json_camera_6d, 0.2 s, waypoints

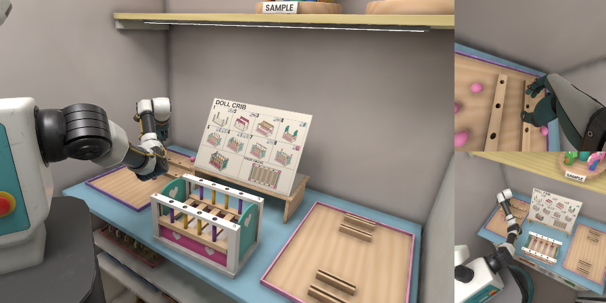R -304 -15 1292, 13 94 31, -49 -21 85, 39, tips 15 19 125, 24 73 125, 6 74 126, -10 40 66, -22 39 60. Base. Camera 601, 3 -92 -40
{"arm": {"position": [-0.304, -0.015, 1.292], "rotation": [-0.862, 0.263, -0.434, -0.490, -0.206, 0.847], "gripper": 0.039, "thumb": [0.015, 0.019, 0.125], "index": [0.024, 0.073, 0.125], "middle": [0.006, 0.074, 0.126], "ring": [-0.010, 0.040, 0.066], "little": [-0.022, 0.039, 0.060]}, "base": [0.000, 0.000, 0.000]}

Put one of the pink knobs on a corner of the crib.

{"arm": {"position": [-0.279, -0.039, 1.308], "rotation": [-0.788, 0.337, -0.516, -0.597, -0.214, 0.773], "gripper": 0.039, "thumb": [0.015, 0.020, 0.125], "index": [0.024, 0.074, 0.125], "middle": [0.006, 0.074, 0.126], "ring": [-0.010, 0.040, 0.065], "little": [-0.022, 0.039, 0.059]}, "base": [0.000, 0.000, 0.000]}
